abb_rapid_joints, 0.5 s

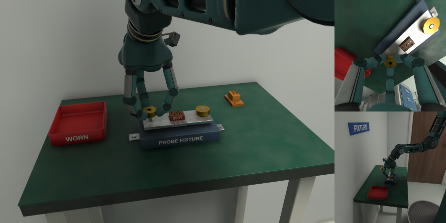R joints -56 11 79 -9 -51 -166, 333 351 65, 0 0 -100, -70 -71 0, 22, tips 0 -20 152, 17 10 152, -17 10 152. Torso joints 823. Base. Camera -102 129 326, 81 34 -48, 37 -93 -4
MoveAbsJ [-56.1,11.2,79.1,-9.0,-51.2,-166.1], vmax, fine, tool0;
g_MoveTo 22.4;
Set_thumb [0.0,-19.9,151.8];
Set_index [16.6,9.6,152.3];
Set_middle [-16.9,9.7,152.0];
Set_torso [823.0];
Set_base [0.0,0.0,0.0];

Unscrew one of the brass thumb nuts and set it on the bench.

MoveAbsJ [-56.7,9.1,86.1,-9.3,-56.1,-165.7], vmax, fine, tool0;
g_MoveTo 7.2;
Set_thumb [0.0,-5.8,144.8];
Set_index [-2.6,-1.5,141.2];
Set_middle [2.1,-1.3,141.0];
